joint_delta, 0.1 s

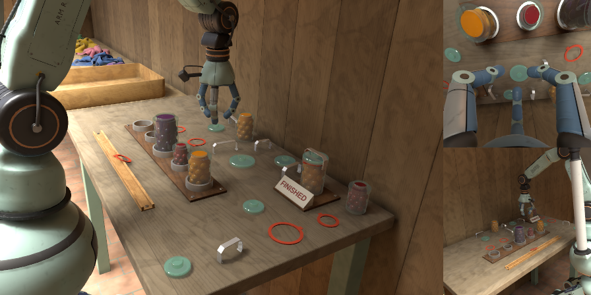R joints -12 10 109 -2 51 -39, 412 87 161, 0 0 -100, 61 79 1, 41, tips 0 -31 144, 23 14 143, -23 14 143. Torso joints 216. Base. Camera -42 -721 491, 46 79 -42, 87 -50 2

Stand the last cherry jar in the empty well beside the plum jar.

R565527458509513476525t500490503i513507504m488507504
